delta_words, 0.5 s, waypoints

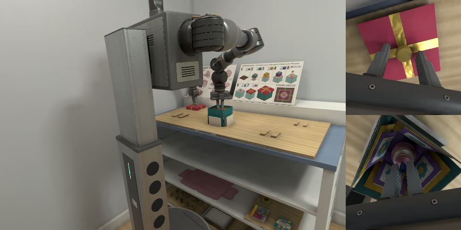R 273 317 1162, 0 100 -1, 100 0 1, 12. L 166 354 1598, 11 99 4, 32 0 -95, 44. Base. Camera 416, -2 27 96, 100 8 0

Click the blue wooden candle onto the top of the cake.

R down 20 tipaway 0 close 12 L down 5 near 1 tipaway 0 B500500500
